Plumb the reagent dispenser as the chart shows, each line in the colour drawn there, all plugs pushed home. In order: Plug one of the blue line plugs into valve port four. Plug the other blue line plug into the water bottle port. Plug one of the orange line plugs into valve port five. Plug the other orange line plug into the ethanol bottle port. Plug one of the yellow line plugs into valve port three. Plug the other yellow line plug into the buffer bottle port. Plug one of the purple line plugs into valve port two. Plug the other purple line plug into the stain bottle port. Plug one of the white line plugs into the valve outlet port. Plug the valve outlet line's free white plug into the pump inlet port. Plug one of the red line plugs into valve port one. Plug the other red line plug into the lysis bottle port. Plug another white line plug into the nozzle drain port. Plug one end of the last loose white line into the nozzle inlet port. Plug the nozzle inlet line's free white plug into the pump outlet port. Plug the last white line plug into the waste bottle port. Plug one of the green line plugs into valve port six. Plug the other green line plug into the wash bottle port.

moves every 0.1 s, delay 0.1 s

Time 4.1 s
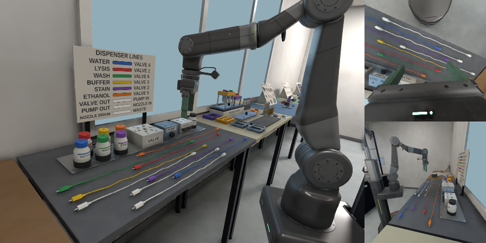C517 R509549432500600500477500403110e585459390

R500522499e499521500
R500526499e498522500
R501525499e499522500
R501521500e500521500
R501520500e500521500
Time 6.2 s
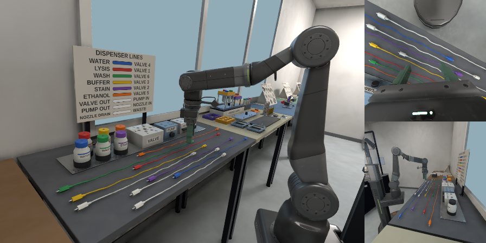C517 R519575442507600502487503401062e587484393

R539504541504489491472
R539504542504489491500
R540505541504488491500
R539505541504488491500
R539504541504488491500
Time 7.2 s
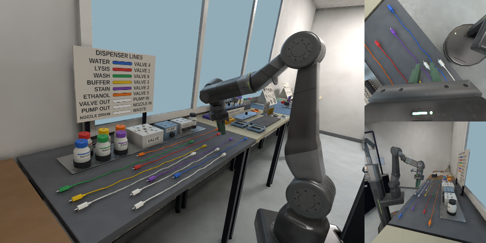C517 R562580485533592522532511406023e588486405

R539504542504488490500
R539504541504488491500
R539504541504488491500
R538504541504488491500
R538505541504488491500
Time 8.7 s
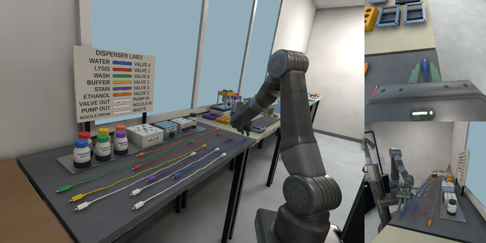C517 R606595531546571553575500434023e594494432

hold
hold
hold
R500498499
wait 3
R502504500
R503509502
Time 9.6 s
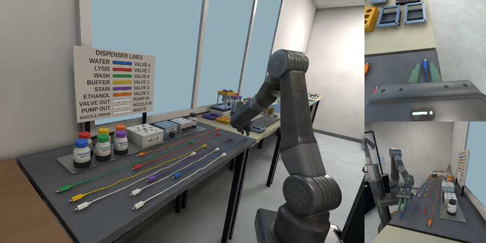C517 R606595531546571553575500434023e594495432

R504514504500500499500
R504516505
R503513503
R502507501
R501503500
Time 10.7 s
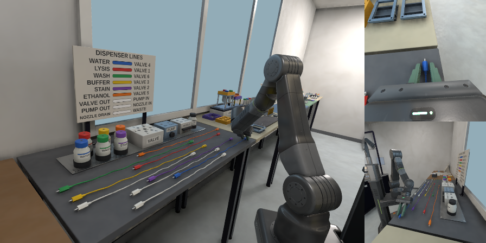C517 R608602533547571553575500434016e593498438

R500498499
R500494499500500501500
R500489499500501502500
R499479499499502504500
R496471498497503507500
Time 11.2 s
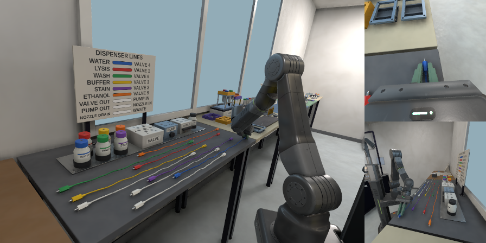C517 R608600533546571553575501434013e594497437

R486468494495505510500
R475471490494507512500
R462478487494507514500
R454484485493507515500
R450488483493507515500
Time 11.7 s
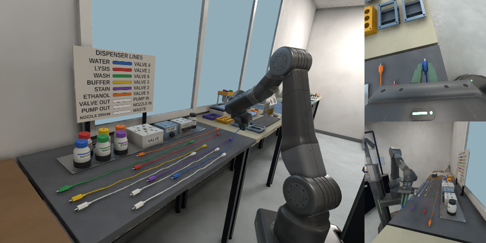C517 R595585530534584542566510426013e592492426

R449489483493508515500
R449489482493508515500
R449489482493507516500
R449489483494507516500
R449489483494508515500
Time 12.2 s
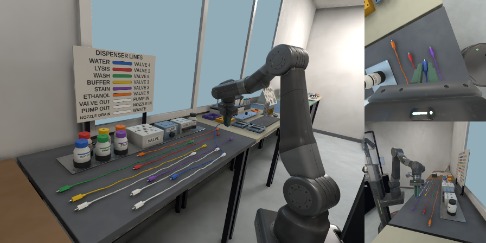C517 R570580522515594529553517417013e588491423

R449490483493508515500
R450489483493507516500
R450489483493507516500
R450489483493508515500
R449489483493508515500
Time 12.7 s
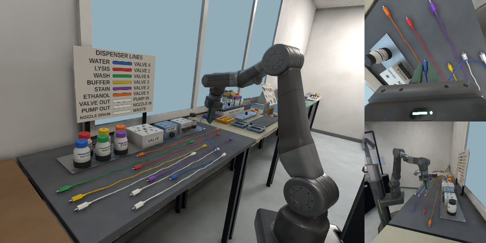C517 R540574514488598517534520408013e582492422

R450489483494508516500
R450489482494507516500
R450489482493507516500
R449491483493507515500
R450493483494508515500
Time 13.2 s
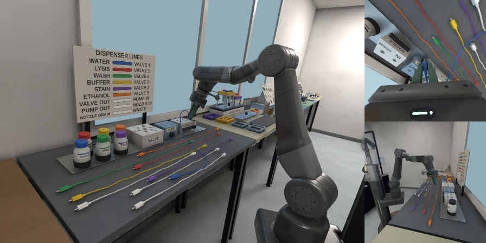C517 R512569505463592509515515402013e577493421

R450496483494508516500
R450501483494508516500
R450507485494507515500
R451511486494507514500
R454512490495506513500
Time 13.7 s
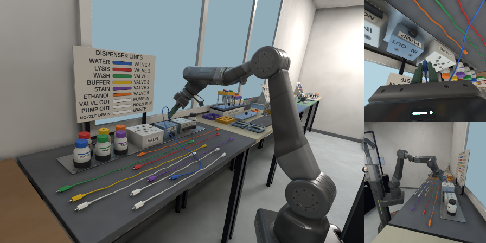C517 R484569498440580506499507400013e570496421

R458514494496505510500
R463513498497503507500
R467511500499502504500
R473506501500501503500
R480503500
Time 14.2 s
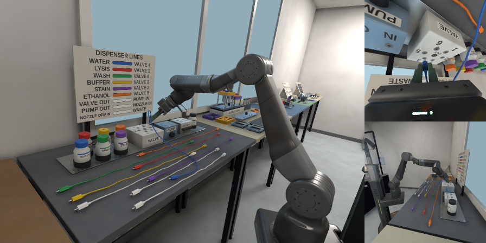C517 R463576497430571506492500400013e560503425

R488501500
R493500499500500500500
R497499499
hold
hold
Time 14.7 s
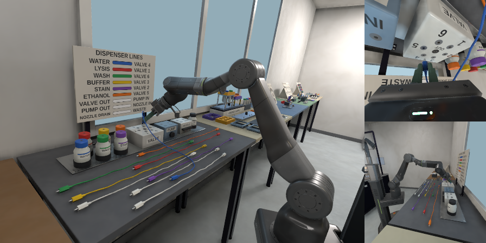C517 R458577497430571506491500400013e557505426

hold
hold
hold
R502499499
hold
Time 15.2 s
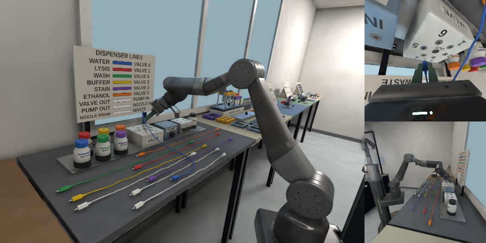C517 R458577497430571506491500400013e558505426

hold
hold
hold
hold
R500500499
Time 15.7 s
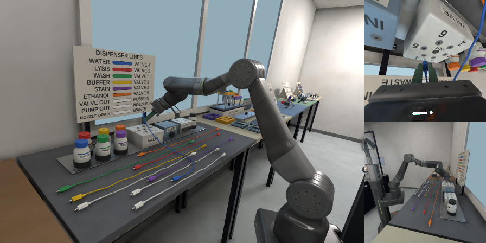C517 R458577497430571506491500400013e558505426

R500502500
R500505500
R500506500
R500507500
R501508499
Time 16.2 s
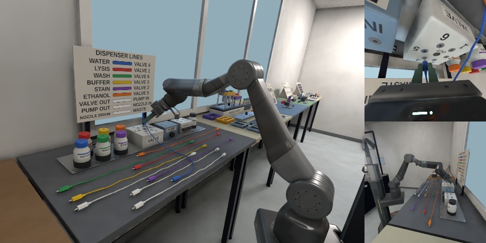C517 R458580498430571506491500400013e557506427

R501509498500500499500
R501512499500500497500
R500514499
R500515499499500497500
hold
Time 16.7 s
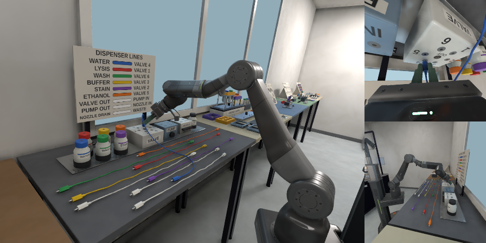C517 R458582498429570507491501400013e556507428

hold
R501506498500500499500
R501502498500500500510
R501501498
hold
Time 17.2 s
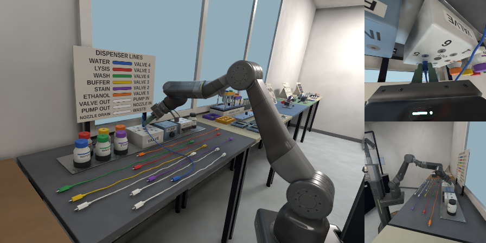C517 R458583498429570507491500400023e556507428

R501499499
R502496499
R505494499
R509490498499501500500
R516484498496503499500
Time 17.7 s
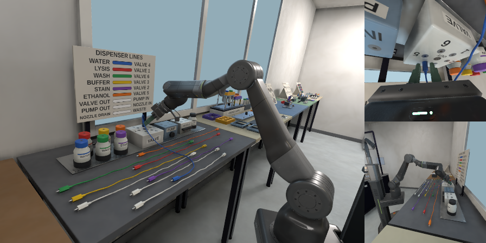C517 R459581498430571506490499400023e558505427

R522479498494505498500
R527476498492508497500
R528475497490510496500
R528476497489512495500
R526479496488512495500
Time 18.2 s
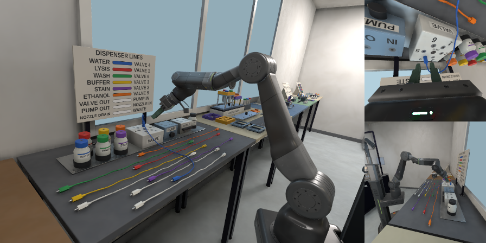C517 R472569496434575505475485404023e567498422

R524483492487512495500
R522487488487513495500
R518494482487513495500
R514500476487512496500
R512504472487512496500
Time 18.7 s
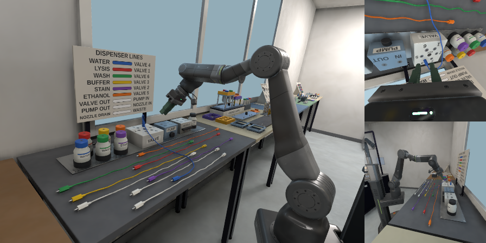C517 R482564489441581501452466419023e573493417

R512506471487512495500
R511507471487512495500
R510507471487513495500
R511506471488513495500
R511506470488512495500
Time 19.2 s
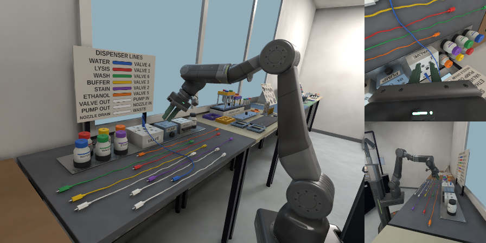C517 R488568474447585494432454443023e577490410

R511506470487512495500
R511507471487512495500
R511507471487512496500
R511507471487512496500
R511506471487513495500
